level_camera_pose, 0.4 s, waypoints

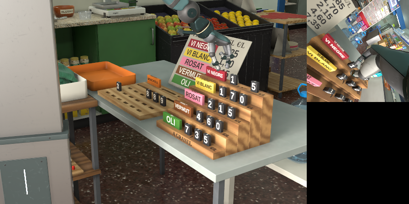R 242 378 1486, 17 97 -17, 87 -7 48, 13, tips 15 27 124, 16 66 125, 7 44 74. Base. Camera 1398, 0 33 95, 100 1 0
R561594621517597483587493548013t500500500i500500500m500500500 B500500500

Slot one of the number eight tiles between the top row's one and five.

R536605648508600498588494547013
